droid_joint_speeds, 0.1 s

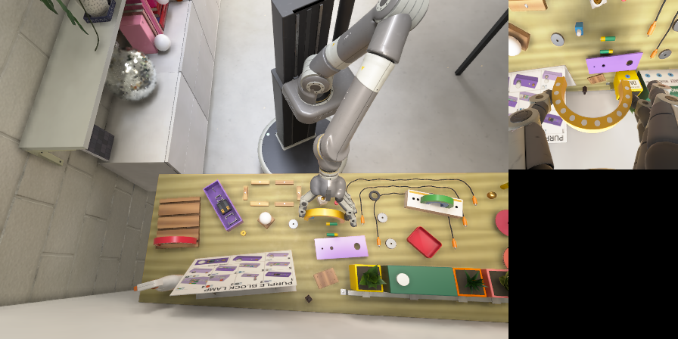R joints -55 29 -90 130 -99 -36 44, 544 -207 223, 51 -22 -83, 48 88 5, 130, tips 0 -80 177, 30 101 174, 0 74 179, -30 94 176. Torso joints 681. Base. Camera 669 -402 1230, -36 3 -93, 38 92 -12

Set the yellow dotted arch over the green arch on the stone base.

[-0.48, -0.02, 0.02, 0.08, 0.12, 0.00, 0.40, 0.24, 0.000, 0.000, 0.000, 0.000, 0.000, 0.000, 0.000, 0.000, 0.000, 0.000, 0.000, 0.000, 0.000, 0.000, 0.000, 0.00]
